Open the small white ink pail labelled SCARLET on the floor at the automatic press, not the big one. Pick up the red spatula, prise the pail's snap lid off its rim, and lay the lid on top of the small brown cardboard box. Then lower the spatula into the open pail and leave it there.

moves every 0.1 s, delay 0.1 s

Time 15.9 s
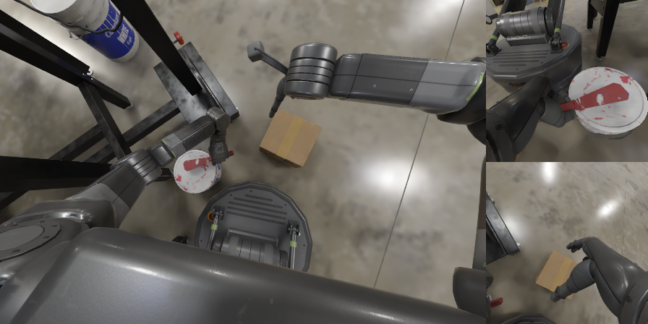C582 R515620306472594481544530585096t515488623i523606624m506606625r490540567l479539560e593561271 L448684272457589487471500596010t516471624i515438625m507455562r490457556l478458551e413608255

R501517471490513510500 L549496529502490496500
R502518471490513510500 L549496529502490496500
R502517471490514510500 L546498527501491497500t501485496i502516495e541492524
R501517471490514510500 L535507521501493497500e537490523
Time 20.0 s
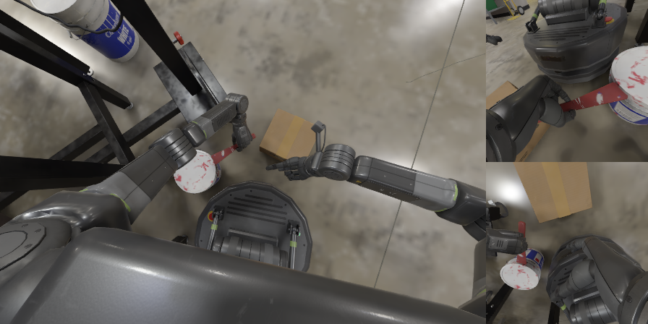C582 R514650258412545487545589506096t515488623i523606624m506606625r490540567l479539560e613586228 L472693286467593482452500588010t516471624i515437626m507455562r490457556l478458551e440607268

L497499498
L500499500t502484495i503517494
Lt502482495i503519493
Lt502482495
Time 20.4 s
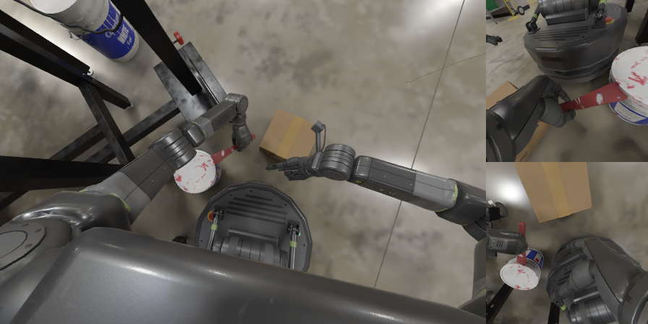C582 R514650258412545487545589506096t515488623i523606624m506606625r490540567l479539560e613586228 L472693286467593482452500587010t516471624i515438626m507455562r490457556l478458551e440607268

hold
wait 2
L500495500t502484496i503516495
L500492500t502486496i502514495
L500491499
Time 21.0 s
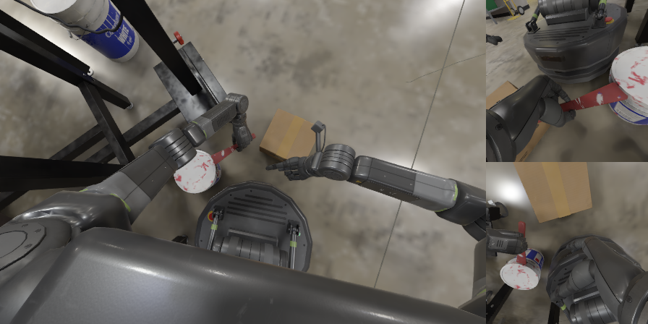C582 R514650258412545487545589506096t515488623i523606624m506606625r490540567l479539560e613586228 L472692286467593482452500588010t516471624i515438625m507455562r490457556l478458551e440607268

L499491498
L498491499
L498492499
L498492499
